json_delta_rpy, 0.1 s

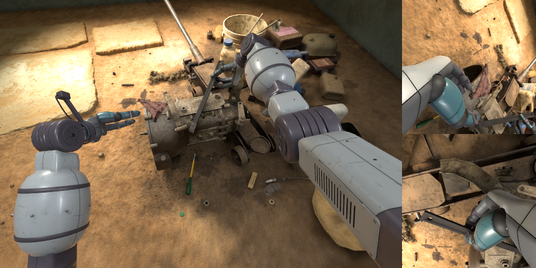R 1100 -203 310, 46 79 -41, -22 -35 -91, 0, tips 20 51 152, 30 68 152, 7 73 156. L 840 157 390, 44 -85 -30, -47 -50 73, 52, tips 22 -22 153, 30 -95 155, 6 -94 154. Camera 339 -12 928, 58 -9 -81, -16 -99 0

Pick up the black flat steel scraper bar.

{"right": {"position": {"x": 0.2, "y": -14.4, "z": 11.9}, "rotation": {"roll": 2.5, "pitch": -0.3, "yaw": -2.3}, "index": {"index_x": -0.3, "index_y": 1.1, "index_z": 0.4}}, "left": {"grip": 0.43}}
